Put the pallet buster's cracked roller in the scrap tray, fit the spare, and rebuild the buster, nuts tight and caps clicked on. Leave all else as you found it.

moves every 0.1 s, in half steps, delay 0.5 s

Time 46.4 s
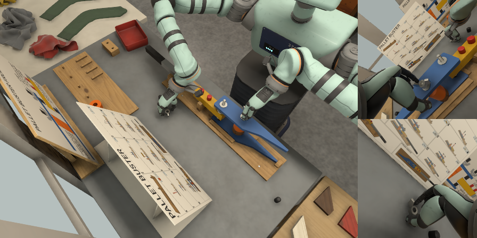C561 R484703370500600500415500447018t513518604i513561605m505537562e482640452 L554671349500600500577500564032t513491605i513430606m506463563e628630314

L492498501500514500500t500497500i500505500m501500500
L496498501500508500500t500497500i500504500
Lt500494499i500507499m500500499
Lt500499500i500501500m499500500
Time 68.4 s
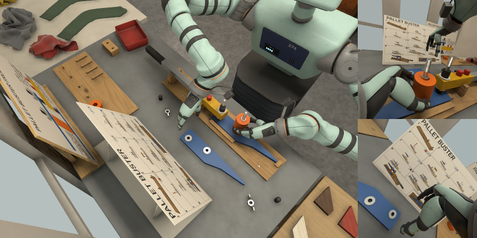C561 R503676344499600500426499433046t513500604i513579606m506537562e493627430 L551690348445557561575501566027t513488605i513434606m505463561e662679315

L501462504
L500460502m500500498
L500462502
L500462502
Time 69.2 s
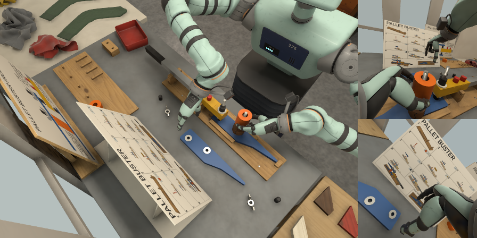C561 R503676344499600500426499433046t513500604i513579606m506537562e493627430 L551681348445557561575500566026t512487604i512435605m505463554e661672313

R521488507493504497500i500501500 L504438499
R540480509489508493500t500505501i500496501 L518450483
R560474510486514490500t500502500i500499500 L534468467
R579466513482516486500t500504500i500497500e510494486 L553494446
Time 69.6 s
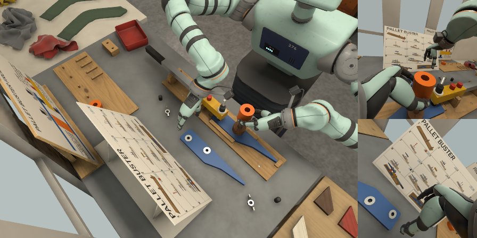C561 R503676344499600500426499433046t513500604i513579606m506537562e493627430 L551673348445557561575500566026t512487604i512435605m505462553e660667312

R591460515478518485500t500509500i500492500m500500498e512492486 L565516430
R595460517476520485500t500499500i500501500m500500501 L568524426e585484542
R595462515476522485500t500505500i500496500m500499500 L568526426e570496540
R593462515478520485500t500496499i500502499m500500501 L568528426e555518535
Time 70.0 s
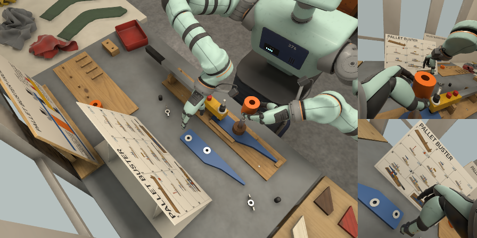C561 R510673345503600494422498437043t513502605i513578606m506537562e494625430 L553661345446558561575500566026t512487604i512435605m505462553e665657312

R587468516480518485500t500498499i500501499 L568528426e544544528
R570494512482516488500t500497500 L570528425e534562523
R552528509487512492500i500501500 L569534430
R527562506493506495500 L556550441
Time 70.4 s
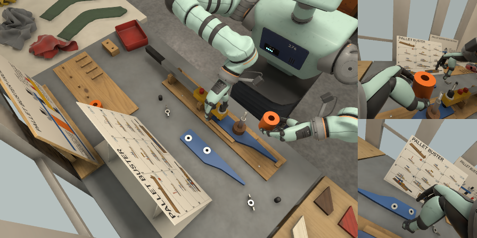C561 R528666347510597478415497448036t513507605i513573606m506537561e497622428 L565664331445557561575501566026t512487604i512435605m505462553e680653319

R507582505e503530477 L542564456
R499582504e504514485 L525576474
R499568504e504514485 L513582492
R501546504e502514488 L506574501
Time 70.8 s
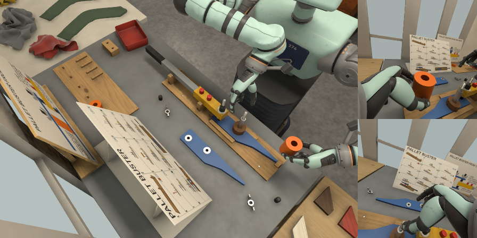C561 R547661348515591460408498461039t513504604i513575605m506537562e504618421 L580670314445557561575501566026t512487604i512435605m505462553e691660326

R501528504e503510490 L500562502
R500510502e501502494 L498542502
L501524504
L501516504
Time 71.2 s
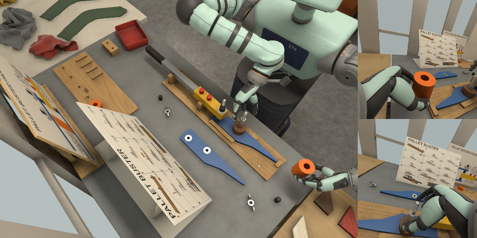C561 R550679349516589457407499464040t513504605i513575605m506537562e506624415 L590686303445557561575501566026t512487604i512435605m505462553e693677331

L501512504
hold
L500498502
hold
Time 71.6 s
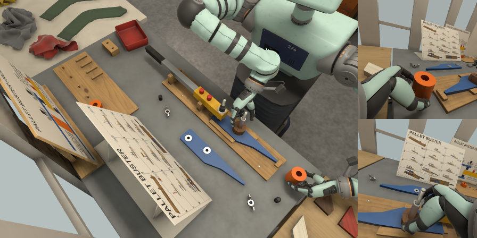C561 R550685349516589457407499464040t513504605i513575605m506537562e506625414 L590698303445557561575501566026t512487604i512435605m505462553e692683332

hold
R499510504
R497522505e501504496
R497530505e505504493
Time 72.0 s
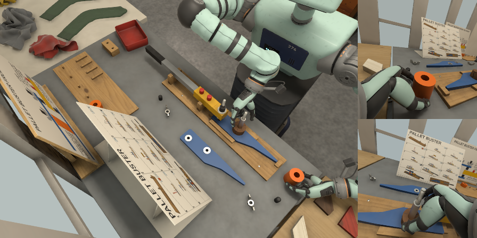C561 R550685349516589458407499464040t513504605i513575605m506537562e506625414 L590702303445557561575501566026t512487604i512435605m505462553e692685333

R499534504e507510489
R499530504e505514489
R498522502t500501500i500497500e499510494
R498512502t500504500i500495500e499508496
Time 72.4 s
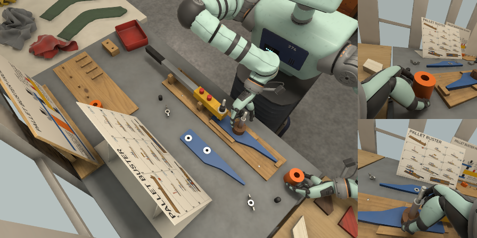C561 R550688349516589458407500464040t513504605i513575605m506537562e506625413 L590702303445557561575500566026t512487604i512435605m505462553e692685333

Ri500495500e500504498
Ri500495500
Rt500503500i500495500
Rt500503500i500495500
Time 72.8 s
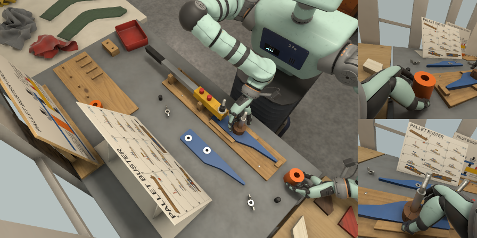C561 R550695349516589457407499464040t513504605i513575605m506537562e507626412 L590702303445557561575500566026t512487604i512435605m505462553e692684333

Rt500503500i500495500
Rt500504500i500495500
Rt500504500i500495500
Rt500500499i500499500
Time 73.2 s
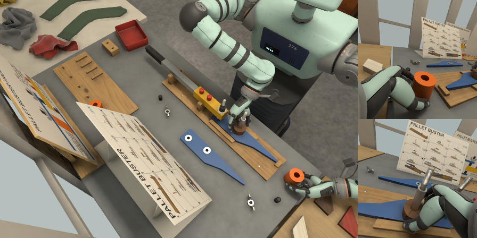C561 R550696349516589458407500464033t513507605i513569605m506537562e508627411 L590702303445557561575500566026t512487604i512435605m505462553e692684333

Rt500505499i501494499
Rt500511499i501489498m500500497
Rt501516498i502485497
Rt501515498
R501488504t501516498i502484497m500500497
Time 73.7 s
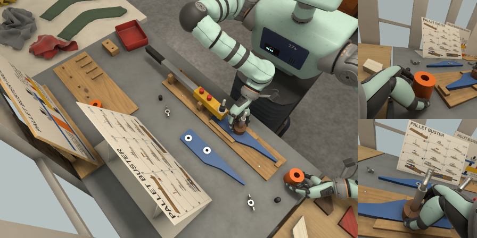C561 R550696349516589458407500464027t513511605i512563605m506537562e508627411 L590702303445557561575500566026t512487604i512435605m505462553e692684333

R501478504 Lt502486498
R500470502i501484496m500500497
R500464502m500500497
R499462504
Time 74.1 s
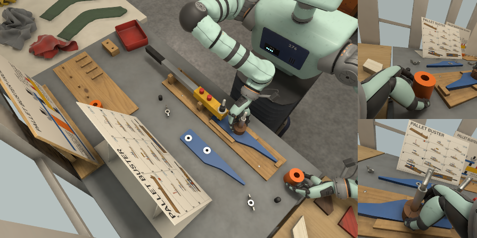C561 R550696349516589458407500464025t513512604i513562605m506537560e508627411 L590702303445557561575500566026t512487604i512435605m505462553e692684333

R501460504
R501462504m500501498
R500462502
R500460502
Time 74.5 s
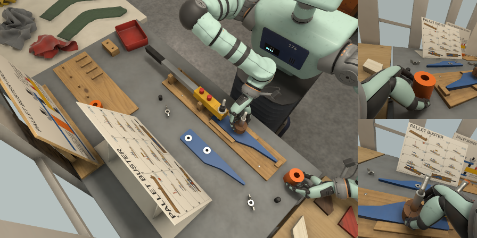C561 R550692349516589458407500464025t513512604i513562606m506537557e508625413 L590702303445557561575500566026t512487604i512435605m505462553e692684333

R501462504
R501462504
R501460504
R501454504
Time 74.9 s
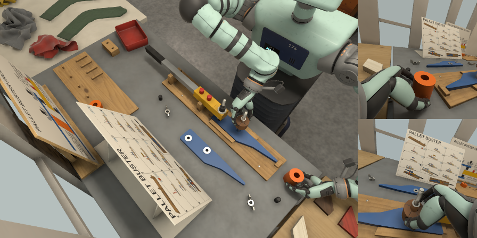C561 R550685349516589458407500464025t513512605i512562605m506537554e508620415 L590702303445557561575500566026t513487604i512435605m505462553e692684333

R500444502
R500438502
R497438507
R473452526502506500500
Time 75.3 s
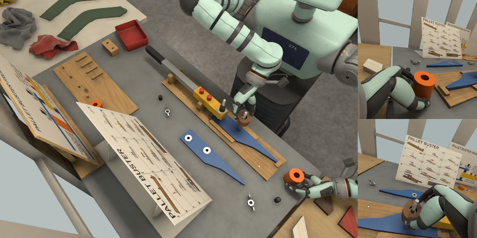C561 R550677349516589458407499464025t513512605i512561605m506538553e508616418 L590702303445557561575500566026t513487604i512435605m505462553e692684333

R450468546504514499500
R432484558504518497500
R423496568506520499500
R419502570506522499500
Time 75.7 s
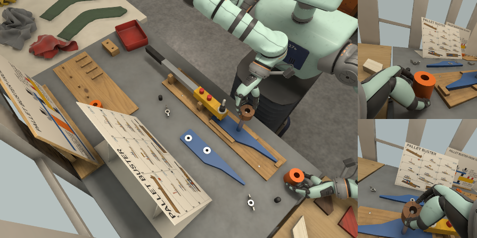C561 R550665349516589458407500464025t513512605i512561605m506538553e509610422 L590702303445557561575500566026t513487604i512435605m505462553e692684333

R419504570506524499500
R419504570508524499500
R419504570508522499500
R419504570508522499500
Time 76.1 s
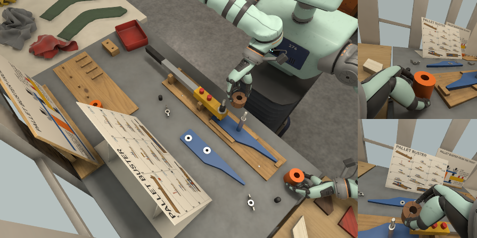C561 R540658357513590458404501472025t513512605i512561605m506538553e504606433 L590702303445557561575500566026t513487604i512435605m505462553e692684333

R419504570508524499500
R421504572506522499500
R422504574506522501500
R424502575508524501500
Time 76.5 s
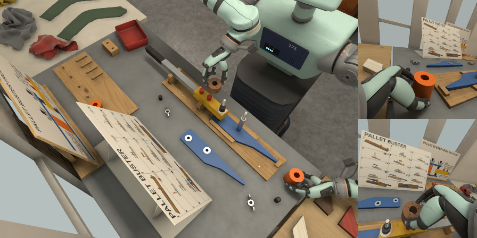C561 R522659372508591460401503488025t513512605i512561605m506538553e496607450 L590702303445557561575501566026t513487604i512435605m505462553e692684333

R426502577508524499500
R428504579506522499500
R429504583506522499500
R431504585508524501500
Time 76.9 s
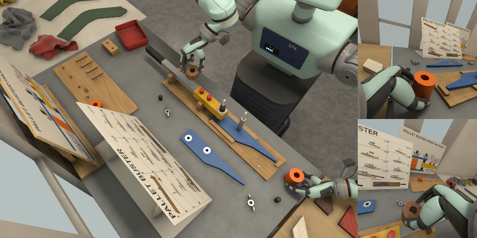C561 R502661389502593464400505507025t513512605i512561605m506538553e492613473 L590702303445557561575501566026t513487604i512435605m505462553e692684333

R435504586508524501500
R437504586508524499500
R440504587508522499500
R442504589506522501500
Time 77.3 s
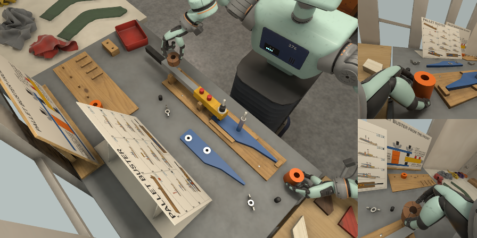C561 R486661406498595468403506523025t513512605i512561605m506538553e493620490 L590702303445557561575500566026t513487604i512435605m505462553e692684333

R442504591506524501500
R444504591508524499500
R444504591508522499500
R444502591508522501500 Lt500487498
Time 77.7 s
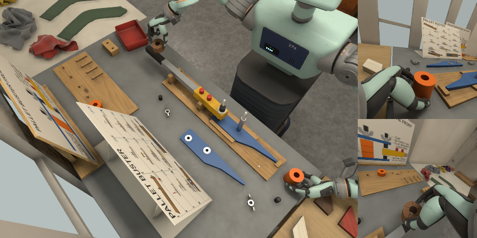C561 R473663423494596473408505538025t513512605i512561605m506538553e495626500 L590702303445557561575500566026t513487604i512435605m505462553e692684333

R444502591508522501500
R444506591506524501500
R446514589506524501500e518496516
R452534577508520501500e516492512
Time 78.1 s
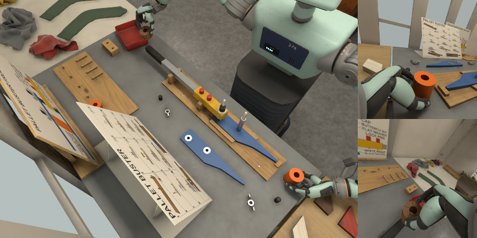C561 R460664442491597478415504553025t513512605i512561605m506538553e500633512 L590702303445557561575501566026t513487604i512435605m505462553e692684333

R463556564506516499500
R475566540
R490566518502504502500
R499548508
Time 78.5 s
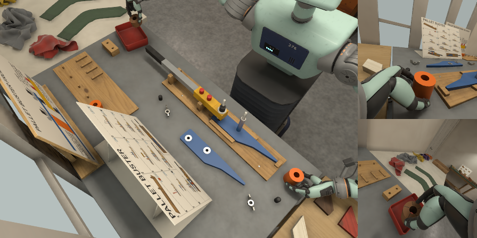C561 R448665462489598484425503567025t513512605i512561605m506538553e506637518 L590702303445557561575500566026t512487604i512435605m505462553e692684333

R503528504500500502500
R502512502
Rt500516497
hold
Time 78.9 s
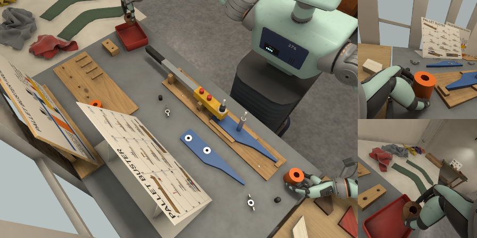C561 R439679476489599489434501575025t513512605i512561605m506538553e509637521 L590702303446557561575500566026t512487604i512435605m505462553e692684333

hold
hold
hold
R502496500
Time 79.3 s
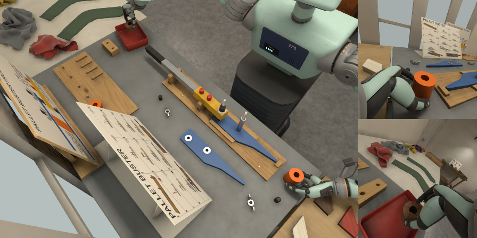C561 R439685476488599489434500575025t513512605i512561605m506538553e509637521 L590702303446557561575500566026t512487604i512435605m505462553e692684333

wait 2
R498508500
R496524499
R498540498
R500550500
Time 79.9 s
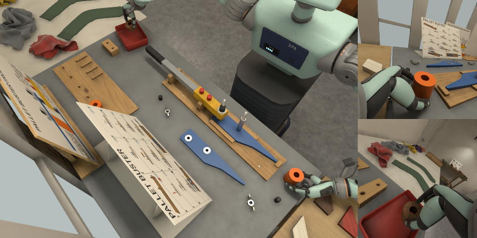C561 R439685476488599489434500575025t512512604i512561605m506538553e509637521 L590702303446557561575500566026t512487604i512435605m505462553e692684333

R502542502e491506493
R502528502e491506493
R502518502e493502495
R502512502t501513499i502488498
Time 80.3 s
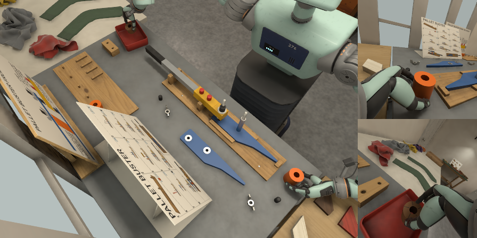C561 R438689476488599490434500575025t512512604i512561605m506538553e508637520 L590702303446557561575500566026t512487604i512435605m505462553e692684333

Rt500504500i501496500
R500504500t500499500i500501500
Rt500499500i500501500
Rt500498500i500502500
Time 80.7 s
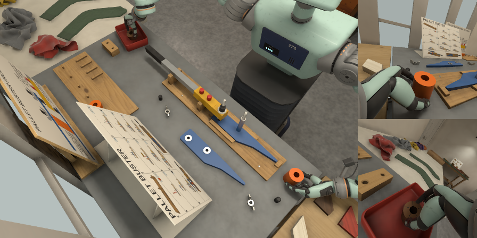C561 R438698476488599490434500575025t512512604i512561605m506538553e506638519 L590702303446557561575500566026t512487604i512435605m505462553e692684333

Rt500498500i500502500
Rt500495500i500507500m500500501
Rt500493500i500509500m500499504
R500496502t500496500m500498506
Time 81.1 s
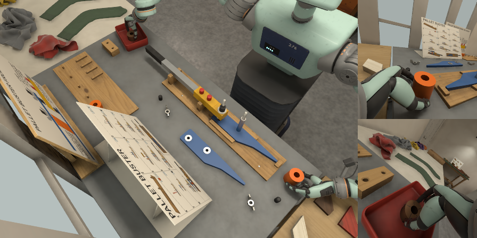C561 R438699476488599489434500575028t512510604i512563605m506538553e506638519 L590702303446557561575500566026t512487604i512435605m505462553e692684333

Rt501499500m500499506
R502492502t501501500m500500505
R502482502
R502464502
